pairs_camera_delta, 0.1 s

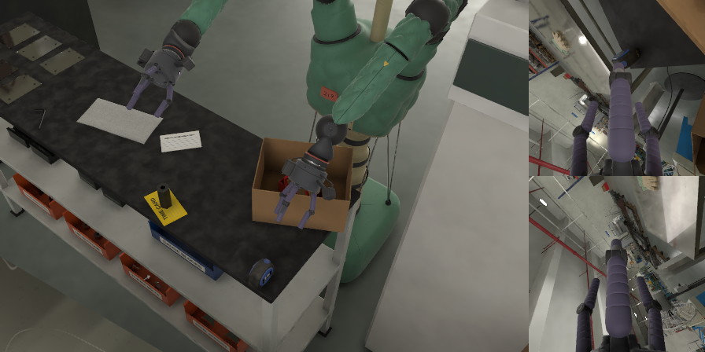R -286 -169 1242, -34 79 -51, 4 55 83, 72. L 54 104 1317, -45 88 15, 42 6 91, 72. Camera 1223, 1 -66 -75

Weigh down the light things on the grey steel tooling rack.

R: position x=+0 y=+0 z=+0 rotation rx=-0.1 ry=+0.0 rz=+0.0 | L: position x=-20 y=+43 z=+7
